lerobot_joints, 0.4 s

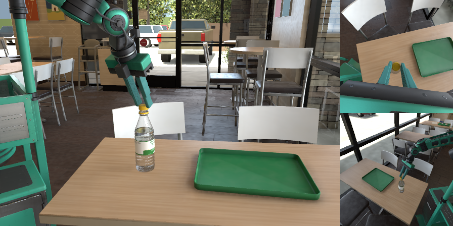R joints -71 12 -8 110 -27 38 149, 393 508 983, -18 40 -90, 91 42 0, 30. Camera 1144 84 1212, -78 55 -30, 58 82 -1
{"j1.pos": -71.0, "j2.pos": 11.8, "j3.pos": -8.0, "j4.pos": 109.9, "j5.pos": -26.8, "j6.pos": 37.7, "j7.pos": 149.1, "grip.pos": 24}

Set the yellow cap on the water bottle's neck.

{"j1.pos": -71.9, "j2.pos": 12.5, "j3.pos": -7.8, "j4.pos": 108.7, "j5.pos": -24.8, "j6.pos": 40.6, "j7.pos": 149.1, "grip.pos": 0}
